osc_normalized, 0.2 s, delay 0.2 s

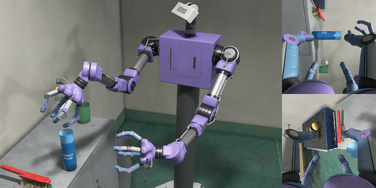R 910 -354 323, 66 -35 -66, -37 62 -69, 105, tips 0 -62 179, 62 0 179, 0 62 179, -62 0 179. L 785 -91 126, 34 -94 0, 67 24 71, 130, tips 0 75 179, 74 0 179, 0 -74 179, -74 0 179. Camera 1932 601 1089, -81 -40 -44, -44 90 -2

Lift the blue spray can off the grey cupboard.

[-0.076, 0.033, -0.081, 0.144, 0.173, 0.019, -0.07, 0.000, 0.000, 0.000, 0.000, 0.000, 0.000, 0.000, 0.000, 0.000, 0.000, 0.000, 0.000, 0.000, 0.000, 0.000, 0.000, 0.000, 0.000, -0.33, 0.000, 0.000, 0.000, 0.000, 0.000, 0.000, 0.000, 0.000, 0.000, 0.000, 0.000, 0.000]
